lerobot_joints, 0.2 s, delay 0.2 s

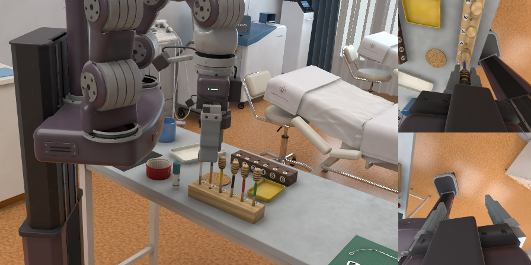R joints 45 4 -2 123 0 55 -45, 269 -394 438, 0 0 -100, 0 -100 0, 94. L joints -2 14 47 118 9 1 -43, 294 179 180, 0 0 -100, -59 -81 0, 24. Torso joints 911. Base. Camera 257 -1122 740, -1 93 -36, 100 3 5
{"right_j1.pos": 44.5, "right_j2.pos": 4.2, "right_j3.pos": -2.4, "right_j4.pos": 123.5, "right_j5.pos": 0.0, "right_j6.pos": 54.8, "right_j7.pos": -44.5, "right_grip.pos": 100, "left_j1.pos": -2.2, "left_j2.pos": 14.2, "left_j3.pos": 47.0, "left_j4.pos": 117.9, "left_j5.pos": 9.0, "left_j6.pos": 1.1, "left_j7.pos": -42.9, "left_grip.pos": 25, "t1.pos": 910.9, "forward.pos": 0.0, "left.pos": 0.0, "turn_left.pos": 0.0}

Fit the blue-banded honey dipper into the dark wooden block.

{"right_j1.pos": 44.6, "right_j2.pos": 4.2, "right_j3.pos": -2.4, "right_j4.pos": 123.5, "right_j5.pos": 0.0, "right_j6.pos": 54.9, "right_j7.pos": -44.6, "right_grip.pos": 100, "left_j1.pos": -2.2, "left_j2.pos": 15.6, "left_j3.pos": 44.0, "left_j4.pos": 119.8, "left_j5.pos": 7.9, "left_j6.pos": 0.9, "left_j7.pos": -41.8, "left_grip.pos": 0, "t1.pos": 911.0, "forward.pos": 0.1, "left.pos": 0.0, "turn_left.pos": 0.0}
